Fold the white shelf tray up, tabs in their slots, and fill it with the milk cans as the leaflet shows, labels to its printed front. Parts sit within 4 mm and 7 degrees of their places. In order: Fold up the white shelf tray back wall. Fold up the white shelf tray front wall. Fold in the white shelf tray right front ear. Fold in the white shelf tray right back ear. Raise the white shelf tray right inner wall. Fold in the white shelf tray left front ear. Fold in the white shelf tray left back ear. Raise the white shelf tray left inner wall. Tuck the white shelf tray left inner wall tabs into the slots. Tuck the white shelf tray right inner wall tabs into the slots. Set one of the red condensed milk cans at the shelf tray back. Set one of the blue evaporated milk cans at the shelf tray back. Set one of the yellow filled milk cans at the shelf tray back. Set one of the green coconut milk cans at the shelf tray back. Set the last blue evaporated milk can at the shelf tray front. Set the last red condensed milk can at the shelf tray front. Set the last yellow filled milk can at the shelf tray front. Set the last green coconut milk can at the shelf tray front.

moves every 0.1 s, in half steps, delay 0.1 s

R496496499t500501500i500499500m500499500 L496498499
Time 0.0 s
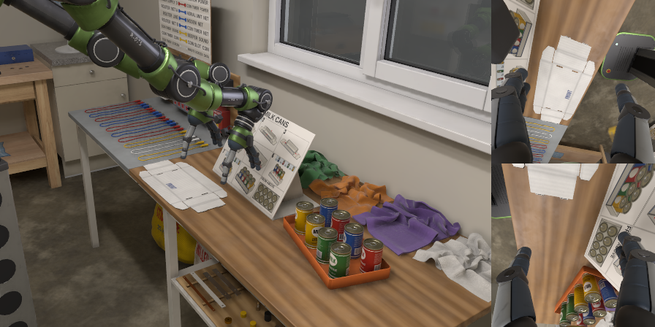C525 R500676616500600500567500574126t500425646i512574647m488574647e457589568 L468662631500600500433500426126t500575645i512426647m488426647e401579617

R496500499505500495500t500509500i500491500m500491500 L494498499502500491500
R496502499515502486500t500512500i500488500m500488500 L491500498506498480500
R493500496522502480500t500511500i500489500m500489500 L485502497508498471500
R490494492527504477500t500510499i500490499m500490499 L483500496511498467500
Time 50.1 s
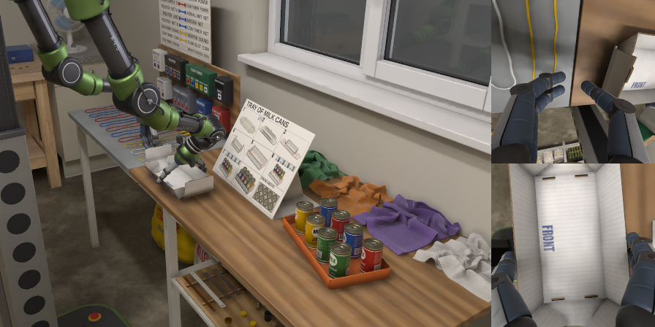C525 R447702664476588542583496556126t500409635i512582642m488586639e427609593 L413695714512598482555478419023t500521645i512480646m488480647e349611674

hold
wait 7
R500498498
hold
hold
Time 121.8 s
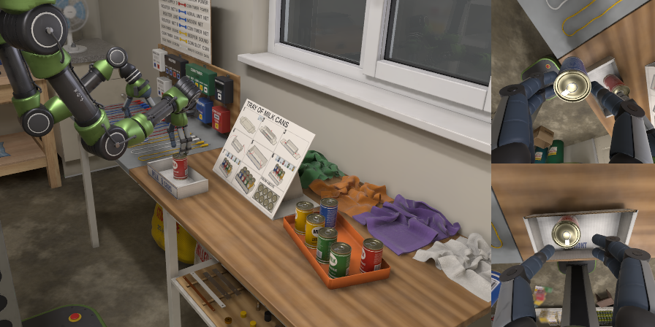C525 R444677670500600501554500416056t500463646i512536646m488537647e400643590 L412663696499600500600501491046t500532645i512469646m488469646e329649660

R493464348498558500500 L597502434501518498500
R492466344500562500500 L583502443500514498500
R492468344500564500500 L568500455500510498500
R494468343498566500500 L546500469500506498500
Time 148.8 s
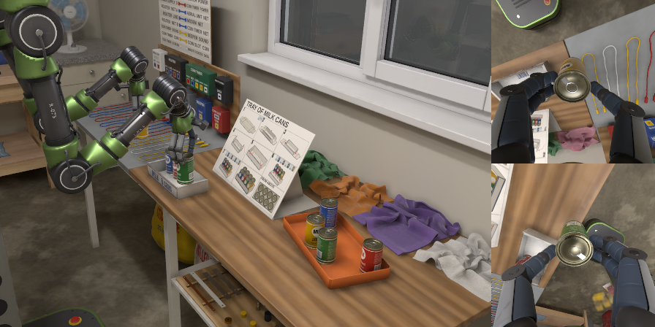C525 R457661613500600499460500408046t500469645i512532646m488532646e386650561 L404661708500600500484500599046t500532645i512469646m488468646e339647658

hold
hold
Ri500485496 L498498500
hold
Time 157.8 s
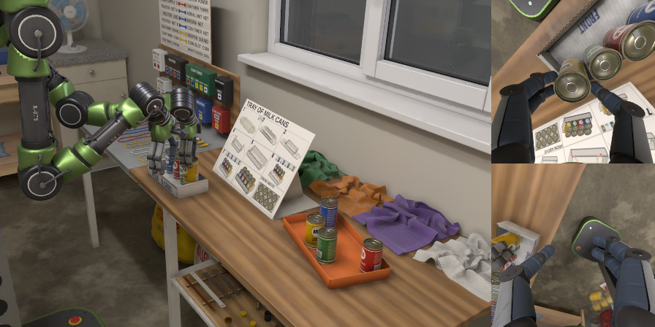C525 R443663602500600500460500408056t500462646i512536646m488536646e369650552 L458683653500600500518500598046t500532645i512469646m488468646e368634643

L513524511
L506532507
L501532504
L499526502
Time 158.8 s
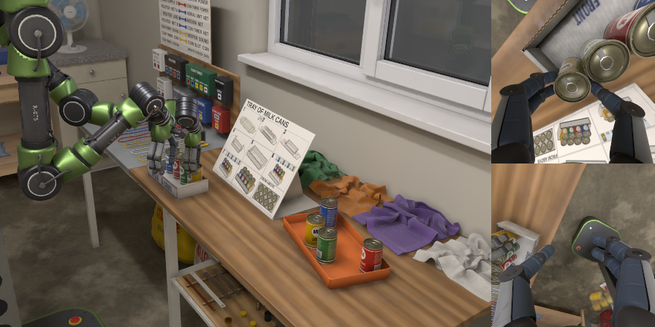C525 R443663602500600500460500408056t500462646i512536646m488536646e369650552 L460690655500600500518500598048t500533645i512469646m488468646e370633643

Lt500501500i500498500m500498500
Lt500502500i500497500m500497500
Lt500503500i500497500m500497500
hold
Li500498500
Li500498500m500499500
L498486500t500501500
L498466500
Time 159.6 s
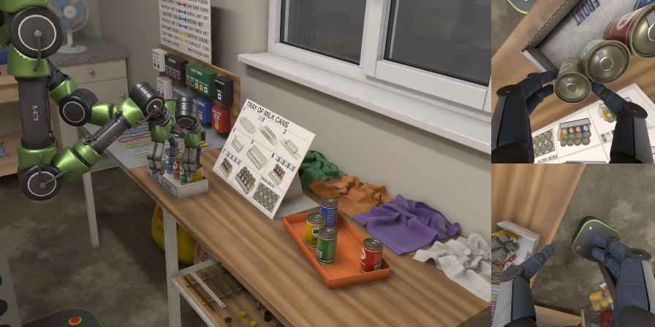C525 R443663602500600500460500408056t500462646i512536646m488536646e369650552 L459690655500600500518500598054t500536645i512465646m488464646e370633643

L489444505
L472426511
L440428526500498500500
L403442543501496498500t500501500
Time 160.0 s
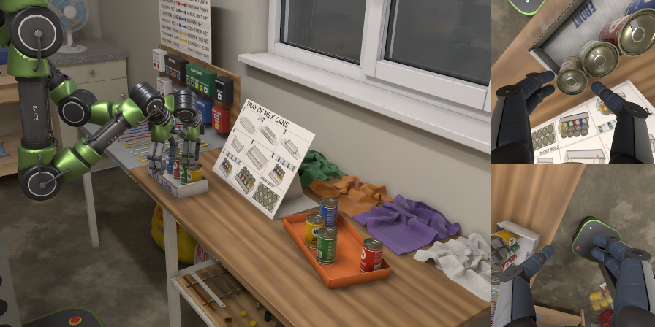C525 R443663602500600500460500408056t500462646i512536646m488536646e369650552 L457681656500600500518500598055t500537645i512464646m488464646e367635644

L374458557501494498500
L358468562503492497500
L353472564503490497500
L353474564501488498500
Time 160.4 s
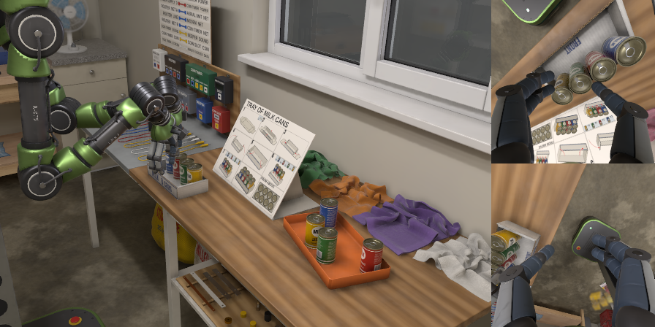C525 R443663602500600500460500408056t500462646i512536646m488536646e369650552 L438673665502600501515498599056t500537645i512464646m488464646e349644647

L353474564501484498500
L353474565501482498500
L355474565501480498500
L355474563501478498500
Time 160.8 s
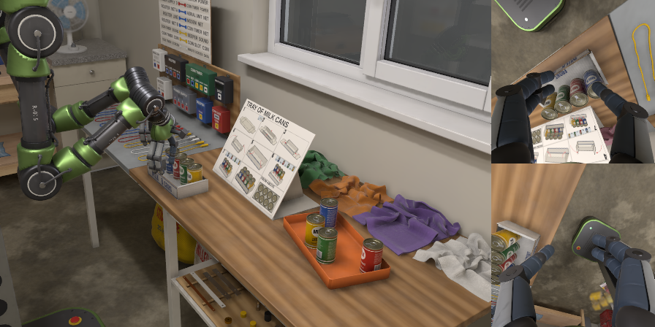C525 R443663602500600500460500408056t500462646i512536646m488536646e369650552 L414669676505600502506498600056t500537645i512464646m488464646e330650649

L360476560501476498500
L369478555501476498500
L388480549501478498500
L411484540502480500500
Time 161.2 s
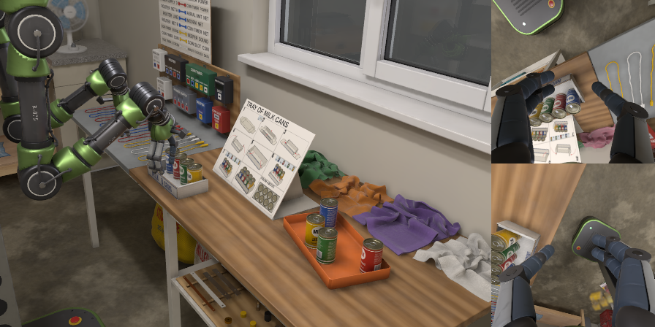C525 R443663602500600500460500408056t500462646i512536646m488536646e369650552 L392665686507600503493498600056t500538645i512464646m488464646e315651647

L437488527502484500500
hold
hold
hold
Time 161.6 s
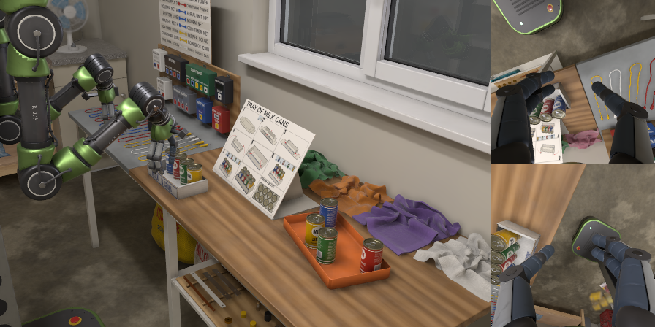C525 R443663602500600500460500408056t500462646i512536646m488536646e369650552 L382663690507600504485497599056t500538645i512464646m488464646e310651645

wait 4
L498500499
hold
hold
B501498499
B502493497
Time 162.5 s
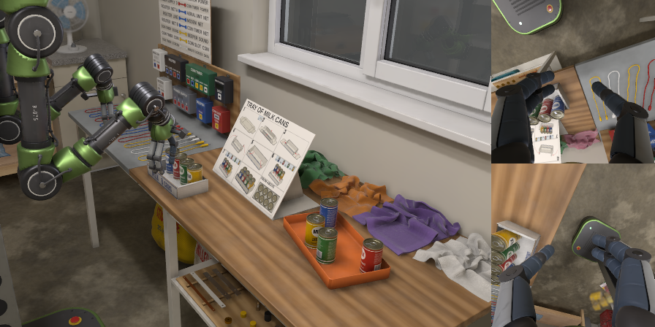C525 R443663602500600500460500408056t500462646i512536646m488536646e369650552 L382663691507600504484497599056t500538645i512464646m488464646e311651645

B504486493
B507477488
B510469484
B512463482
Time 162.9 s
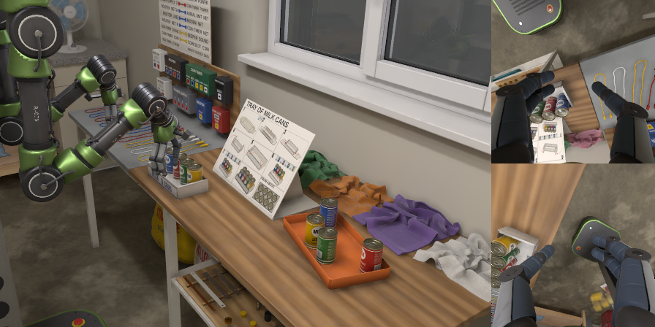C525 R449663595501600500458500409056t500462646i512536646m488536646e376650544 L390664685507600504487497599056t500538645i512464646m488464646e320651640

B513457479
B514451475
B516445472
B517441471
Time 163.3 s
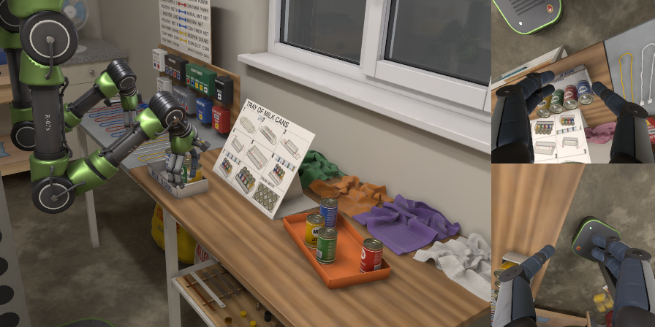C525 R465663573500600500452500412056t500462646i512536646m488536646e389650527 L413664667507600503494497600056t500538645i512464646m488464646e340651626

B518438469
B519435467
B520433466
B520432466
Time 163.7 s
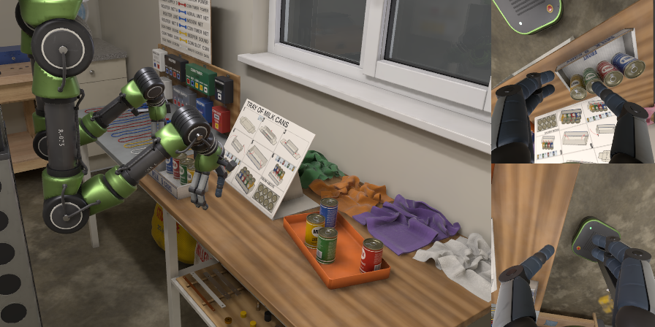C525 R485663541500600500444500417056t500462646i512536646m488536646e405650503 L442664640507600503504497600056t500538645i512464646m488464646e366651606

B519433466
B519433466
B519435467
B518438469
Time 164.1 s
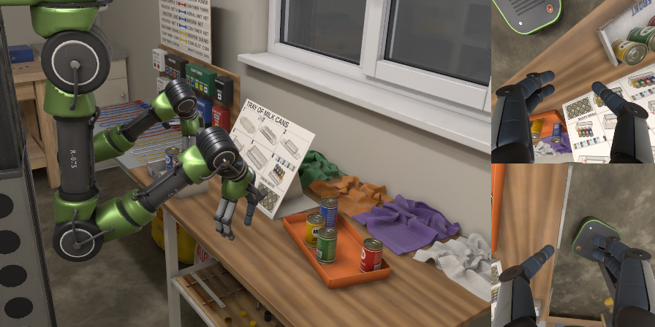C525 R503663505500600500435500424056t500462646i512536646m488536646e419650476 L470663608508600502514497599056t500538645i512464646m488464646e391651583

B517442471
B516446473
B515451475
B513457478
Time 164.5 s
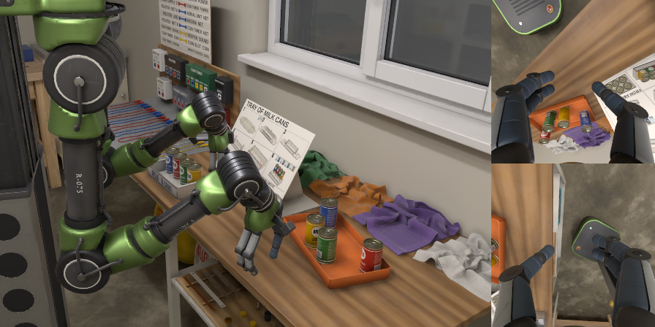C525 R515664474500600500429500430056t500462646i512536646m488536646e428650453 L491663579508600502522497597056t500538645i512464646m488464646e409651562

B511463481
B509470485
B507478489
B505486493
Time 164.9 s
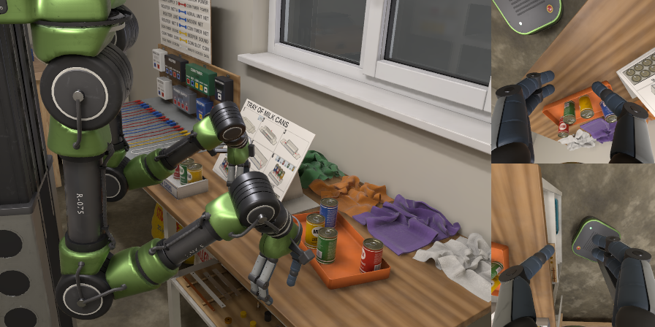C525 R521664454500600500425500434056t500462646i512536646m488536646e432650439 L503663560508600501528497596056t500538645i512464646m488464646e419651549

B502493496
hold
hold
hold
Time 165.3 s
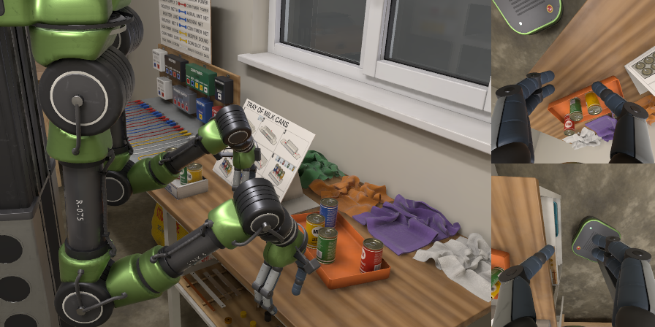C525 R521663451500600500425500434056t500462646i512536646m488536646e433650437 L504663557508600501529497596056t500538645i512464646m488464646e420651547

hold
hold
L526504512500486498500t500501500i500498500m500498500
L552508531499470496500
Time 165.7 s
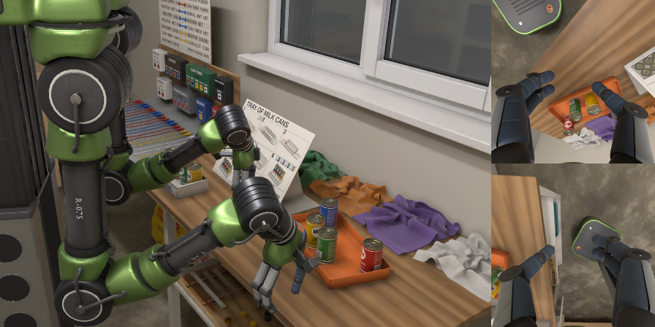C525 R521663451500600500425500434056t500462646i512536646m488536646e433650438 L505664557508600501528497596056t500538645i512464646m488464646e421651547

L584512550498454492500
L603516562497444488500
L619518569498438484500
L626520573498436482500
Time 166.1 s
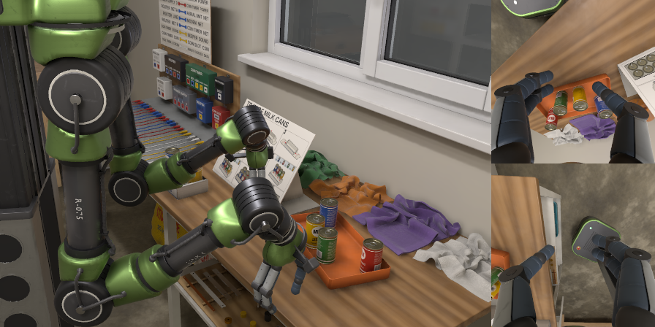C525 R521663451500600500425500434056t500462646i512536646m488536646e433650437 L519666565512599502503498600058t500538645i512463646m488463646e437650547

L629518574496436482500
L629518576494436483500
L629518576494438485500
L629518574492440485500
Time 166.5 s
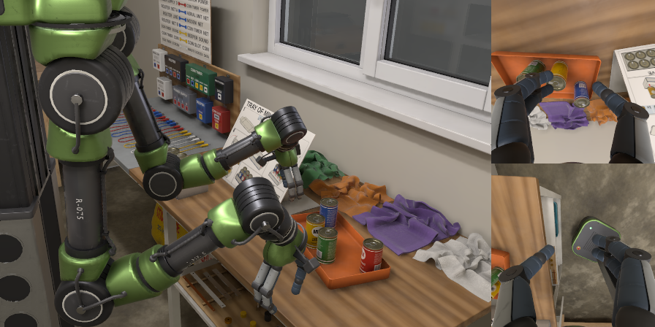C525 R521663451500600500425500434056t500462646i512536646m488536646e433650437 L541670577520598505466502594058t500538645i512463646m488463646e458645550

L619518569493444487500
L607516561493450487500
L586512550492460494500
L566508538494470499500
